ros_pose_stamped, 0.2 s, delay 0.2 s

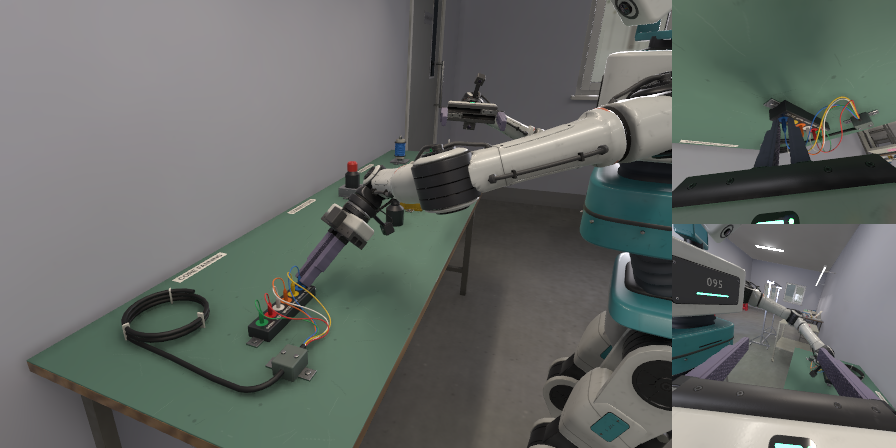R 412 -84 324, -34 94 -7, 94 34 7, 128. L 600 370 45, 35 62 -70, -87 49 0, 14. Base. Camera 97 982 467, 53 -77 -36, -83 -56 -2
right_pose: {position: {x: 0.4118, y: -0.0838, z: 0.3241}, orientation: {x: -0.400, y: -0.612, z: -0.412, w: 0.544}}
right_gripper: {position: 0.1280}
left_pose: {position: {x: 0.5997, y: 0.3701, z: 0.0452}, orientation: {x: -0.467, y: 0.795, z: 0.196, w: 0.334}}
left_gripper: {position: 0.0142}
base: {forward: 0.0000, left: 0.0000, turn_left: 0.000}

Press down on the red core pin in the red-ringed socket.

right_pose: {position: {x: 0.4120, y: -0.0838, z: 0.3238}, orientation: {x: -0.400, y: -0.612, z: -0.412, w: 0.544}}
left_pose: {position: {x: 0.5950, y: 0.3613, z: 0.0584}, orientation: {x: -0.467, y: 0.795, z: 0.197, w: 0.334}}
left_gripper: {position: 0.0121}
base: {forward: -0.0002, left: 0.0000, turn_left: 0.000}
